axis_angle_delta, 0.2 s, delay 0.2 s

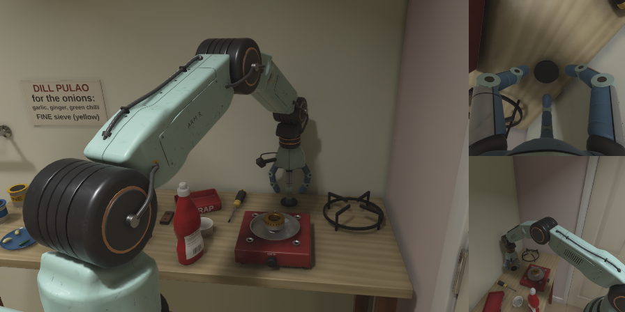R 630 -126 40, 1 0 -100, 99 15 1, 65, tips 0 -41 146, 35 20 146, -35 20 146. Base. Camera -361 -308 598, 87 30 -40, 31 -95 -5

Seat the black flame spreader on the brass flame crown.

position: 0.0 0.0 -1.8; gripper: 6.6; thumb: 0.0 0.0 0.0; index: 0.0 0.0 0.0; middle: -0.1 0.1 0.0
